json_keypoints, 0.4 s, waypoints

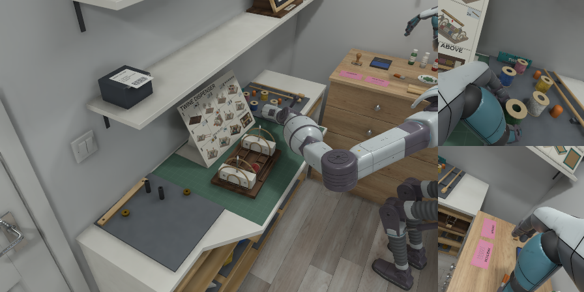R 433 -369 360, 0 0 -100, 100 0 0, 119, tips 21 -14 152, 30 130 154, 6 130 155. L 798 305 33, 31 -72 -62, -92 -39 0, 20, tips 21 -29 153, 22 -86 154, 9 -54 85. Base. Camera -104 1552 1034, 57 -53 -63, -69 -72 -1
{"right": {"points": [432.5, -369.2, 480.3, 363.3, -368.8, 360.1, 502.3, -368.7, 360.4], "thumb": [21.3, -13.6, 151.9], "index": [29.9, 129.6, 153.6], "middle": [5.8, 130.3, 154.5]}, "left": {"points": [760.2, 392.1, 107.1, 779.0, 297.4, 33.0, 816.1, 313.2, 33.1], "thumb": [21.4, -29.3, 152.7], "index": [22.4, -86.3, 154.3], "middle": [9.1, -53.7, 85.2]}, "base": [0.0, 0.0, 0.000]}

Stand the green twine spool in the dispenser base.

{"right": {"points": [432.4, -369.5, 480.3, 363.2, -369.1, 360.1, 502.2, -369.0, 360.4], "thumb": [21.2, -13.5, 151.9], "index": [30.0, 129.5, 153.6]}, "left": {"points": [759.5, 393.5, 118.6, 785.1, 301.7, 44.5, 808.5, 311.7, 44.6], "thumb": [22.3, -37.9, 151.1], "index": [23.4, -77.6, 152.5], "middle": [9.1, -53.8, 81.1]}, "base": [-0.1, 0.1, 0.000]}
